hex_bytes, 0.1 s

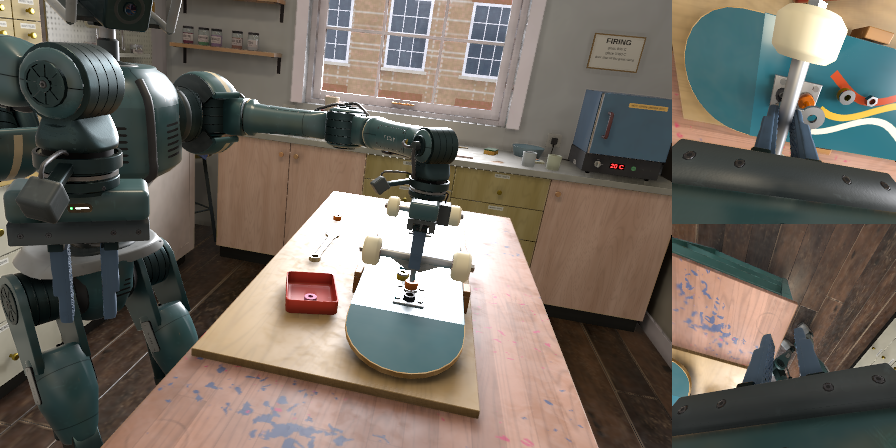R -214 254 432, 0 100 0, -93 0 -37, 26. L 178 342 839, -1 100 1, 22 0 98, 15. Base. Camera 492, 3 32 95, 100 -10 0

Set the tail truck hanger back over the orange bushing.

800800800800800800C488047FC81C7F18067F1FF4800800800
